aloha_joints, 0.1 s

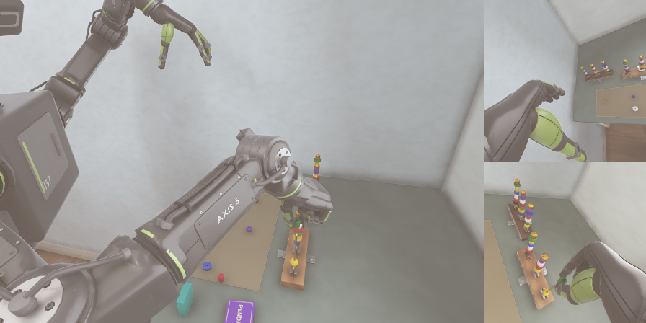R joints 84 50 -74 88 76 -64 33, 596 -223 169, -3 17 -98, 99 17 0, 2, tips 15 33 125, 16 58 126, 7 44 70, -10 41 63, -21 39 56. L joints 137 39 -89 101 -81 96 -118, 425 141 438, 0 0 -100, -100 0 0, 96, tips 15 12 123, 21 -106 124, 4 -106 125, -13 -107 122, -28 -104 102. Torso joints 369. Base. Camera 393 -632 544, 19 86 -47, 97 -24 -4
[2.395, 0.683, -1.552, 1.757, -1.410, 1.675, -2.058, 1.00, 0.015, 0.012, 0.123, 0.021, -0.106, 0.124, 0.004, -0.106, 0.125, -0.013, -0.107, 0.122, -0.028, -0.104, 0.102, 1.463, 0.866, -1.296, 1.539, 1.319, -1.118, 0.568, 0.02, 0.015, 0.033, 0.125, 0.016, 0.058, 0.126, 0.007, 0.044, 0.070, -0.010, 0.041, 0.063, -0.021, 0.039, 0.056, 0.369, 0.000, 0.000, 0.000]

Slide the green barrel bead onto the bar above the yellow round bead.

[2.395, 0.683, -1.552, 1.756, -1.410, 1.675, -2.058, 1.00, 0.015, 0.012, 0.123, 0.021, -0.106, 0.124, 0.004, -0.106, 0.125, -0.013, -0.107, 0.122, -0.028, -0.104, 0.102, 1.444, 0.863, -1.300, 1.534, 1.308, -1.099, 0.568, 0.00, 0.016, 0.039, 0.123, 0.017, 0.053, 0.124, 0.007, 0.043, 0.071, -0.010, 0.040, 0.062, -0.021, 0.039, 0.056, 0.369, 0.000, 0.000, 0.000]
